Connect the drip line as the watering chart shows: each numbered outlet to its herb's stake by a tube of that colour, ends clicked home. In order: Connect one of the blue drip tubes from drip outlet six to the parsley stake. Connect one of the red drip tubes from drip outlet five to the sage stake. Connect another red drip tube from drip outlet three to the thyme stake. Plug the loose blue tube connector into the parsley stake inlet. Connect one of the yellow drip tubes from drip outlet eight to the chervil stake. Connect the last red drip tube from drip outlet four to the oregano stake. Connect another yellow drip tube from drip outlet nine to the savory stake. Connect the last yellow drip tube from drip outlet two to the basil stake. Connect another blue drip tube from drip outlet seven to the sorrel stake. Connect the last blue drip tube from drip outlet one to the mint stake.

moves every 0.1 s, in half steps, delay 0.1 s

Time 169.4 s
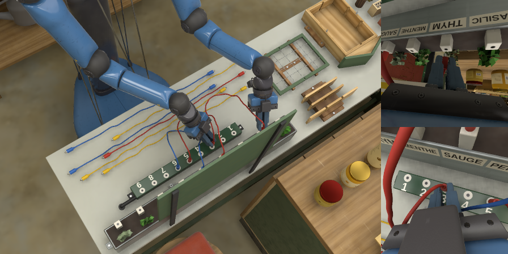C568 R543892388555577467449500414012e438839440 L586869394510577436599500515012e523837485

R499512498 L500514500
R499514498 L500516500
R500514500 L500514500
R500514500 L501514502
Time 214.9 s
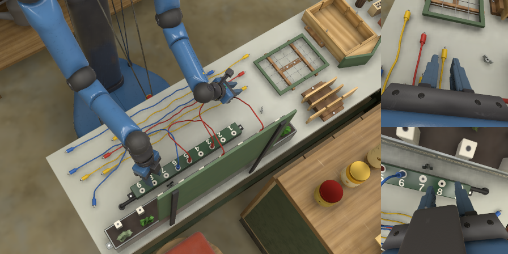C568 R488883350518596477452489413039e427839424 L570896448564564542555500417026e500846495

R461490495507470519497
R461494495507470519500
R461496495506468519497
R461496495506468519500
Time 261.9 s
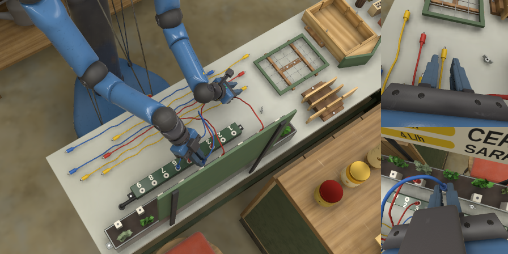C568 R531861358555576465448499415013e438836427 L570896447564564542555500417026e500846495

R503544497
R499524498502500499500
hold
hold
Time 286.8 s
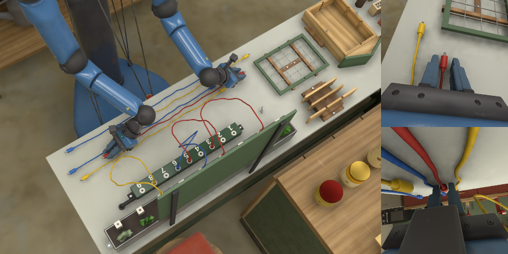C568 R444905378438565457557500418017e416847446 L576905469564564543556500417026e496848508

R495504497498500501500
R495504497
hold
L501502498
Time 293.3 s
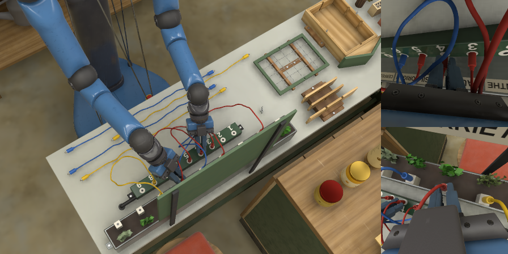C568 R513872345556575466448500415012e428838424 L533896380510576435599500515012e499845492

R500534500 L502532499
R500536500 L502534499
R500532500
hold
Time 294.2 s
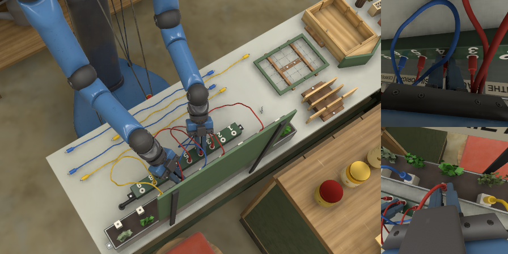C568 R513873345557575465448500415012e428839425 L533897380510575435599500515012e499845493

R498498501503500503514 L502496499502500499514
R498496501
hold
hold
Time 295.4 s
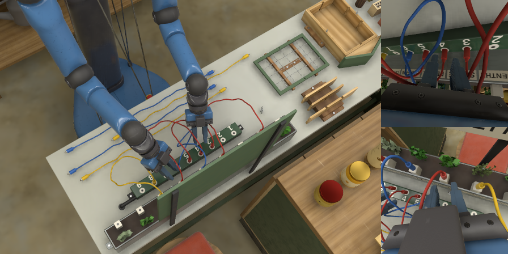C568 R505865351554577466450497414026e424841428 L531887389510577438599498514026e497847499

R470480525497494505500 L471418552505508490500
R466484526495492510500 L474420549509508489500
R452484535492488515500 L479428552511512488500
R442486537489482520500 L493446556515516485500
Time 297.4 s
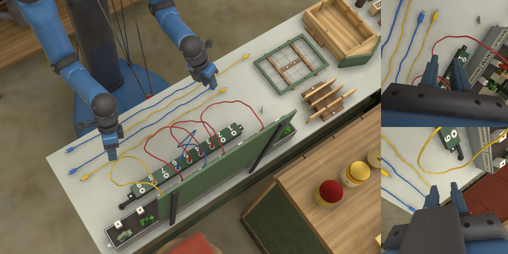C568 R452866365500592460527462412026e409848445 L540867435537592489574464443026e493849509

R450518493497488534500 L512508513516506491500
R454516492497490532500 L513508517518506491500
R456516492499492532500 L516510518522506490500
R461518495500492529500 L519514522526508488500
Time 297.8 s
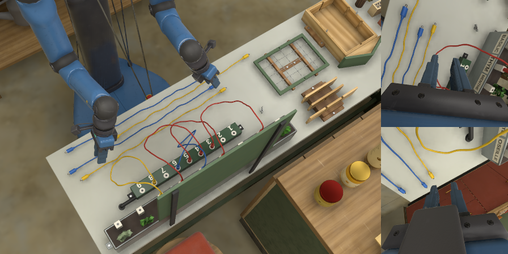C568 R442870363481589458543469415026e408848446 L543869439542591500569468435026e493848508

R465518495499494527500 L519518524530510487500
R470520496497494526500 L519524522532508487500
R474526497499494527500 L516528520534506486500
R479536498500496529500 L513536517534506486500
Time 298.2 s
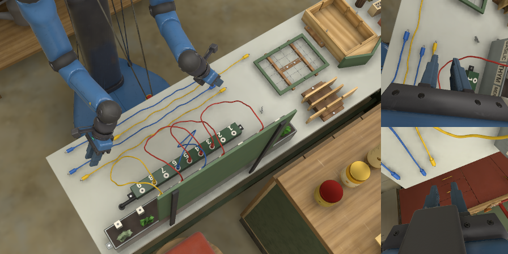C568 R434874362465582456553479418026e407848448 L548874444552584517562478424026e494848506

R485544498498496530500 L510546512532506489500
R494558502498498530500 L504560505532504489500
R501568504500498529500 L498570501530502489500
R505566503501498527500 L495566497524502491500
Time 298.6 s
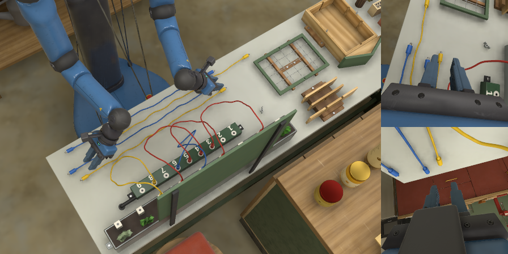C568 R432886362448572455558491419026e408848448 L549886446560572536557493418026e494848503

R505556505500500523500 L495556495519500493500
R503532503499500513500 L495532497512500497500
R501510502
hold
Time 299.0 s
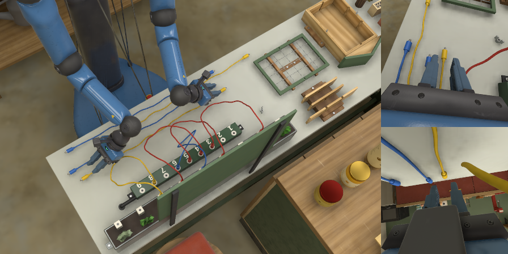C568 R432896362438564454559500420026e412847445 L548895445563564544557501418026e494847497

hold
R487504489 L515506508
R473512479 L530514516
R468520474500502500500 L533522522500498500500
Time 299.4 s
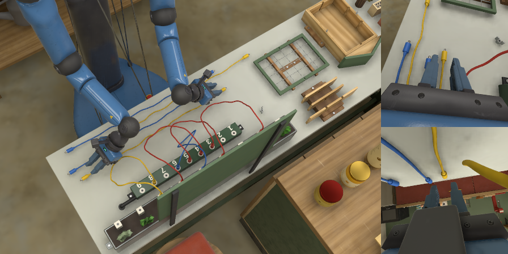C568 R430896361438564454559500419026e412847445 L551896447563564544557500418026e495847497

R468528476 L533528522
R479530485 L521532515
R492528494 L508530506
R498522499 L502522501
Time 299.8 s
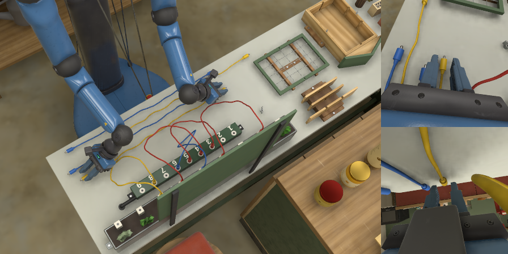C568 R425903357438564455559500419026e411847443 L556903450563564544557500418026e496847499

R500514500 L500514500
hold
hold
hold
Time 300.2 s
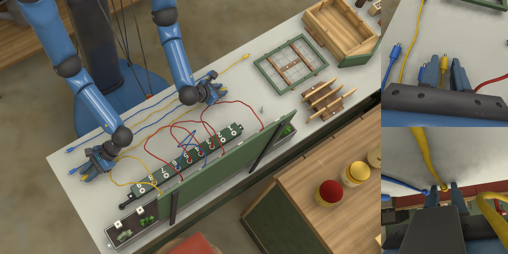C568 R425905356438564455559500419026e412847442 L557905450563564544557500418026e496847498

R501502502502500499474 L500502500500500500474
hold
hold
R501502502500500500500
hold
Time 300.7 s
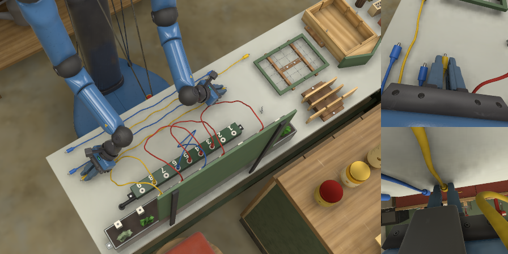C568 R425905356438564455559500419013e412847442 L556905450563564544557500418012e496847498

hold
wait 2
R499484502498500492500 L499484502489504499500
R494466508496498485500 L496466507479506500500
R487464518493496481500 L487462518471508500500
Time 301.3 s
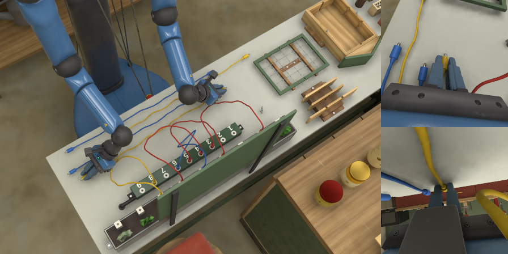C568 R425904357440565455559498419012e411848444 L556904450564565541556497418012e495847501

R478472531492496479500 L479470529466510499500
R471478546493496477500 L478478531468510499500
R469482552492498473500 L477484527470508498500
R477476544492498473500 L476480517469508501500
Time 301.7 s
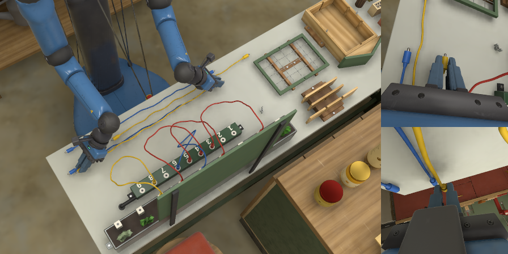C568 R421897364453572450560484421012e400849457 L553897456566573520551478417012e489849519

R488468531493500475500 L473470508466510504500
R501458516495500474500 L471458494464508506500
R509450504495500474500 L469452478465508508500
R518448491496502470500 L465456466467506509500
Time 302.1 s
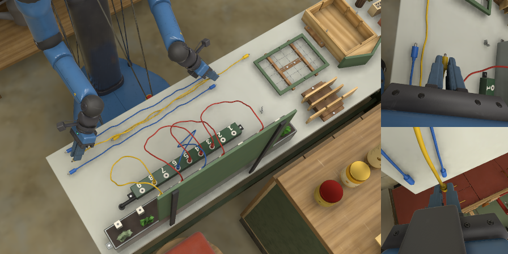C568 R418890371469578445555468423012e392847470 L546890457564576497546457422012e484847535

R524452483496502466500 L464466462471504508500
R528456475498504463500 L465474458476504509500
R532462472500506465500 L462480453478504510500
R530468473501506468500 L452484441474502512500
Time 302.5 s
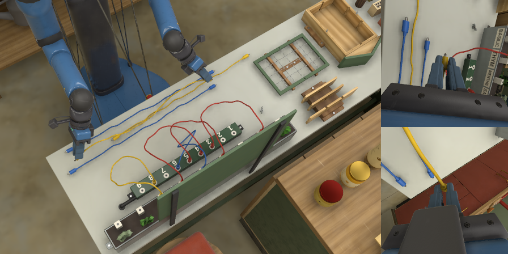C568 R423879368488581443543453423012e393848470 L538882449559578477547444432012e484846540

R526474476501506473500 L442484429471502515500
R523476479501506475500 L433482419471500517500
R521478479502506479500 L428480415473498520500
R521478479503506480500 L427480413473498522500
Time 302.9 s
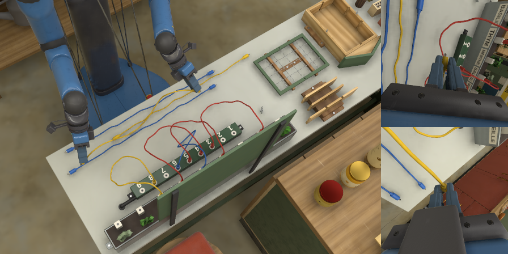C568 R429873362504583444528446421012e397848465 L526878434551577460553436444012e488847536

R523478479505508480500 L428480415475496522500
R521478479505508480500 L428482415479494523500
R522480481505508480500 L430482414481494522500
R521480479505508480500 L430480416482492524500
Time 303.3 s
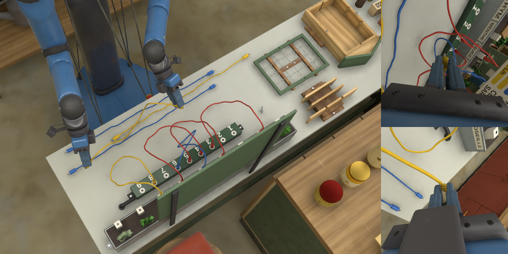C568 R434868358513583446515445418012e400849459 L510874415540575448565437458012e491849523

R519480480505508482500 L428478417484490523500
R520478482508508483500 L429480418488490522500
R522478481508510483500 L431480420488488524500
R527476478509512481500 L437482425490488524500
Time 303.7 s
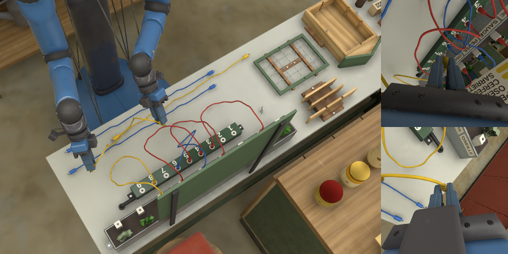C568 R438863353522583449502447415012e402849452 L494870396531575441578445471012e488848506

R532470472510512478500 L443484431492488521500
R538468466514514475500 L453488439493488519500
R543468463515518473500 L461494443495490518500
R547470460515520473500 L469500442495488518500
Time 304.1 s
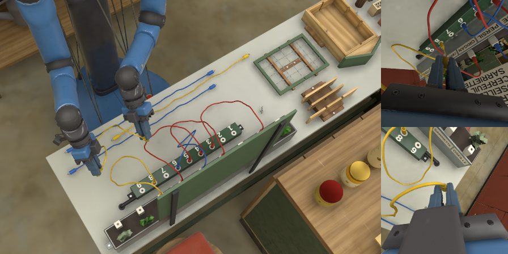C568 R445857347531583453485456412012e406847441 L481866380525575439588457483012e484845490

R552474458518518474500 L475506441495486520500
R560480454519518474500 L481516435494484523500
R564488448519518474500 L492526429493482525500
R568498447518516474500 L506536426493482527500
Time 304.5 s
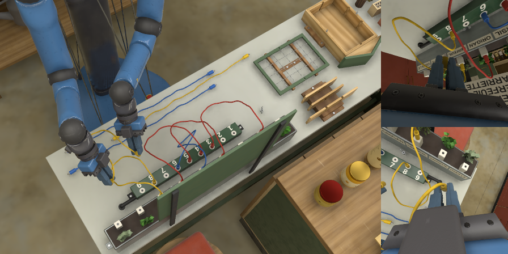C568 R457852337541582459464473411012e411844427 L475868366520576439595471494012e481840478

R571508449516514477500 L514546425494482529500
R563522453513510480500 L517552435495482526500
R552536462512508484500 L517556449494486523500
R533548476507506490500 L512556468496490514500
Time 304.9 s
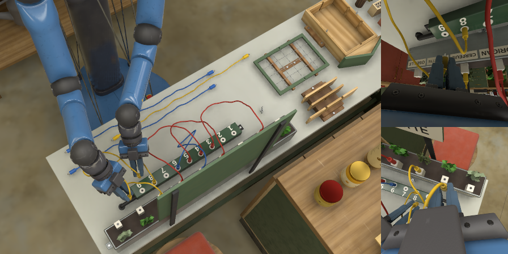C568 R472854325551578465452493413012e416838416 L477878350513577438599491509012e482833466

R518554489504504493500 L505552482496494507500
R509552495501502496500 L502546491497496505500
R504544499499500498500 L503536497
R502526499 L502520499501500502500
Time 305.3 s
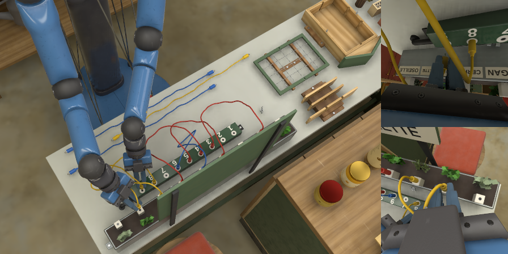C568 R478865321555577467448500414012e417837414 L478890344511576436599499515012e483829459

R500508500500500500500
L500500500
L501500502
hold
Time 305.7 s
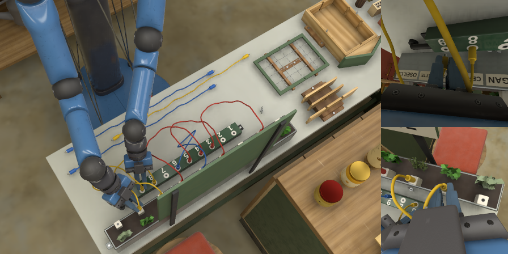C568 R478869321555576467448500414012e417837414 L479893344510577437599500515012e483828458

hold
hold
hold
R500502500 L500500500
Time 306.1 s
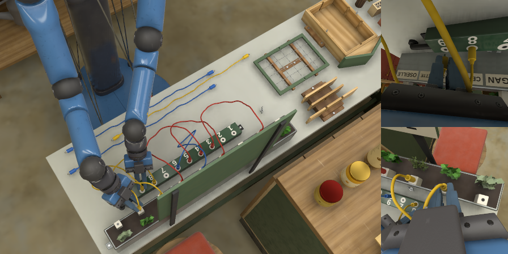C568 R478869321555576467448500414012e417837414 L479893344510577437599500515012e483828459

R500506500 L500506500
R500512500 L500510500
R500514500 L500514500
R499514502 L500514500
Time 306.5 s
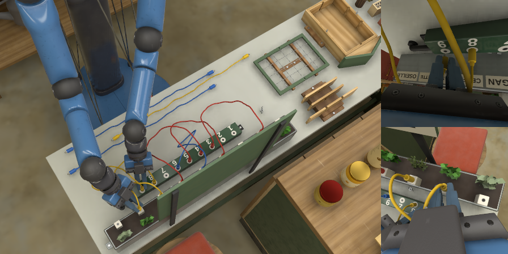C568 R478870321555576467448500414012e417837414 L479894344510577437599500515012e483828458

R499514502 L500514500
R498520501 L501518502
R500524500 L501524502
R500530500 L501530502
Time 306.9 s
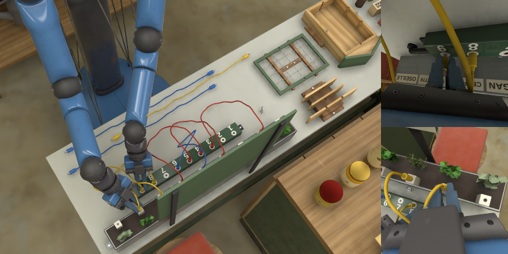C568 R478872321556576466448500414012e416837415 L479896344510576436599500515012e483826457

R500534500 L501532502
R500538500 L500536500
hold
hold
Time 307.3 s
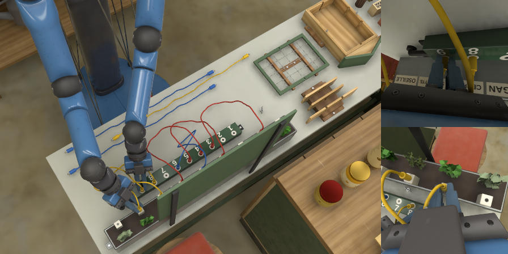C568 R478873321557575465448499414012e416837415 L478897344510575434599500516012e482825455

R500532500507500504500
hold
hold
R500524500 L502522499
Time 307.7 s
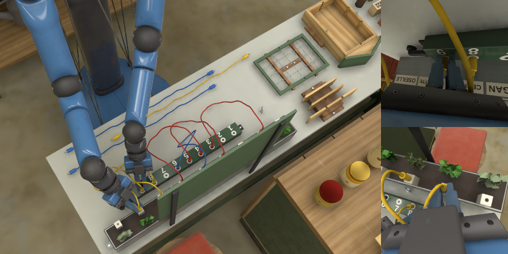C568 R478873321557574464448499415012e416838415 L478897344511575434599500516012e482825455

R498512501 L500510500
R498504501 L500502500
R498498501503500503514 L499498498504500501514
L499496498
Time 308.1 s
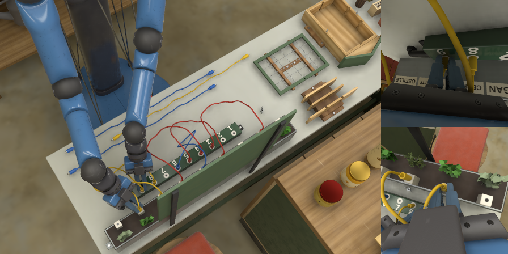C568 R478873321556576467448500414012e416838415 L478897344510577436599500515012e482827457

R498496501
hold
hold
L501500502
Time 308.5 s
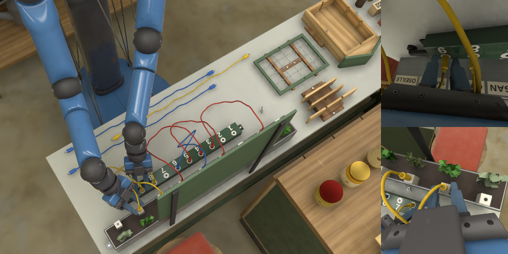C568 R477873321555576466448500415026e416838415 L478897344510577437599500515026e482826456

hold
R490488507 L499490513
R474470518501498502500 L496470530499502498500
R457456531497496503500 L489450547501504496500
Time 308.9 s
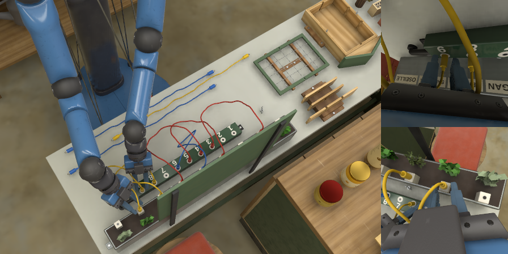C568 R476871322555577467448500414026e416838416 L478895346510577437599500515026e483828458

R442448544493494506500 L483434557503504495500
R448458542493492506500 L477420559505504495500
R466476526495494505500 L470414554506506492500
R467486524496492507500 L471416550509510489500
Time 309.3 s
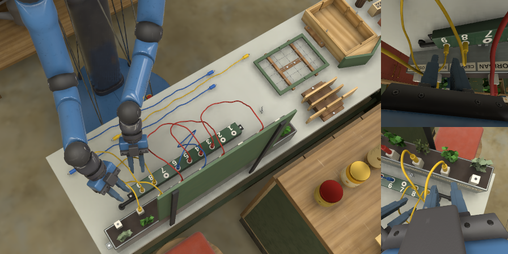C568 R465862331554577466452494412026e411842422 L474879358511578438599496512026e483837471

R456482534491486513500 L478424552511512487500
R442484537488482518500 L491440555512514484500
R438490537485478521500 L503462560516516483500
R442494531486478523500 L513476561519516480500
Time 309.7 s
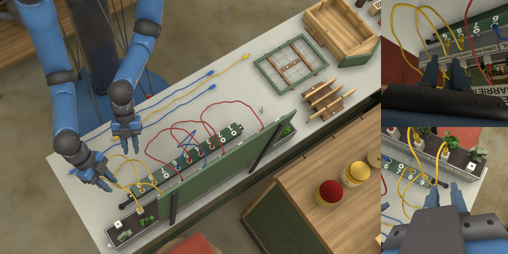C568 R454858337549580465463483409026e408844428 L470864370513582444599485501026e481840477

R447500526486478525500 L521488560521518479500
R455506525486478525500 L525494559522518481500
R465510529487480527500 L531496558520516482500
R476510538489480528500 L537498556518514484500
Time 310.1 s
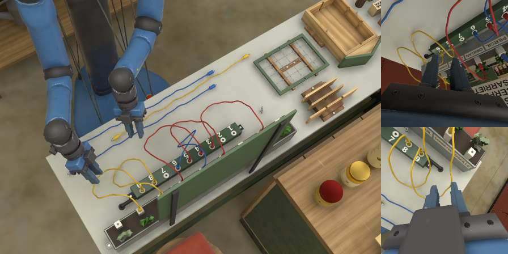C568 R443859344539584464484467407026e405846434 L475861384518587454595472484026e482842481

R487512548489480528500 L541500557517512487500
R497514549489480528500 L548504559518510489500
R506516548493484525500 L556506563518510489500
R510516543494488523500 L565508567516510489500
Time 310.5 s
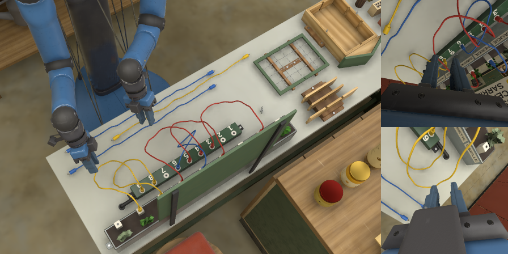C568 R441861354527588462506459409026e405848442 L485862396523590464590466472026e484844487

R510512537495488518500 L575510572518510489500
R509510533496490516500 L578510575519510488500
R507510531496492516500 L578510577519510488500
R509510533496492516500 L579510579519510488500
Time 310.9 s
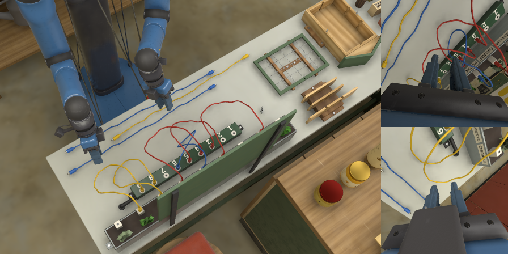C568 R443864362517590460519457412026e404849449 L501864413528592474584463460026e489847497

R509512533496492516500 L579510579519510488500
R509510533496492516500 L578510577519510488500
R509510533499492517500 L580510577519510488500
R509512533499492517500 L581510579519508488500
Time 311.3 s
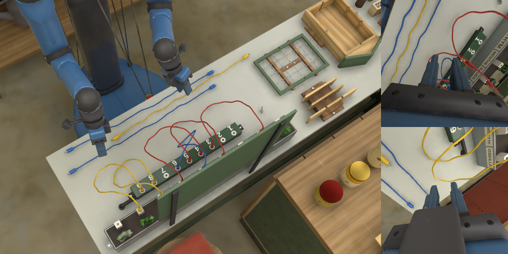C568 R445867369508590458530458415026e402849454 L519866430534593484577463447026e491849508

R509512531496492516500 L581510579519508488500
R509510533496494516500 L581510579521508488500
R509510533497494518500 L578510577521506488500
R509512533499492517500 L578510577522506490500
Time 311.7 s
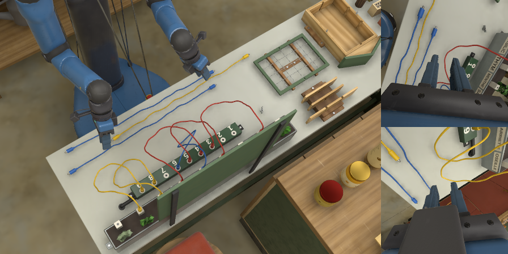C568 R447869377499590456540460418026e400849457 L536868448541591496570466437026e490849518

R509512533499494517500 L581510579522506490500
R509510533499494517500 L581510579522506490500
R509510533499494517500 L580510577522506490500
R509510533497494520500 L580508577524506489500
